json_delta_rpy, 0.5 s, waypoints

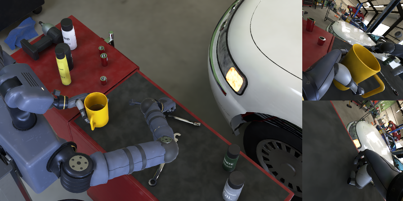R 632 -107 -6, 10 -24 -97, 95 32 2, 14, tips 15 27 103, 18 67 104, 6 44 68, -10 40 60, -21 39 55. L 398 91 70, 18 -93 -30, -98 -19 0, 96, tips 15 20 119, 21 -114 120, 4 -114 121, -13 -114 117, -28 -112 97. Camera -244 -847 1791, 41 39 -83, 70 -71 1

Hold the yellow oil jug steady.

{"right": {"position": {"x": 0.1, "y": -6.0, "z": 16.0}, "rotation": {"roll": -0.5, "pitch": 0.7, "yaw": 0.5}, "grip": 0.19, "thumb": {"thumb_x": 2.0, "thumb_y": -3.0, "thumb_z": 3.0}, "index": {"index_x": -1.0, "index_y": 3.0, "index_z": 3.0}, "middle": {"middle_x": 0.0, "middle_y": -0.1, "middle_z": 3.4}, "ring": {"ring_x": 0.1, "ring_y": 0.8, "ring_z": 2.5}, "little": {"little_x": -0.5, "little_y": 0.0, "little_z": 2.5}}, "left": {"position": {"x": 2.4, "y": -0.1, "z": -1.1}, "rotation": {"roll": 0.0, "pitch": 0.2, "yaw": 0.0}, "thumb": {"thumb_x": -0.2, "thumb_y": -7.9, "thumb_z": 4.0}, "index": {"index_x": 0.0, "index_y": 10.3, "index_z": 4.9}, "middle": {"middle_x": 0.0, "middle_y": 9.2, "middle_z": 4.2}, "ring": {"ring_x": 0.0, "ring_y": 8.6, "ring_z": 4.2}, "little": {"little_x": -0.1, "little_y": 11.2, "little_z": 7.1}}}
